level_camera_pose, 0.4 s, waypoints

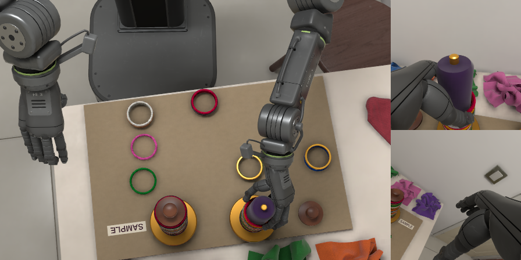R -206 901 236, 0 100 0, 2 0 -100, 81, tips 13 -10 103, 18 89 104, 3 90 105, -11 90 102, -24 88 86. L 138 1212 141, -47 78 -42, -60 6 80, 58, tips 14 -6 105, 20 -75 106, 6 -78 105, -9 -35 50, -18 -34 45. Camera 1370, 1 97 25, 100 -1 0
R448725309500600500502500400081t500500500i500500500m500500500r500500500l500500500 L534803285453578458440506580058t500500500i500500500m500500500r500500500l500500500

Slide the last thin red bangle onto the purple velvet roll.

L535803285453578458440506580061t500502500i500497500m500499500
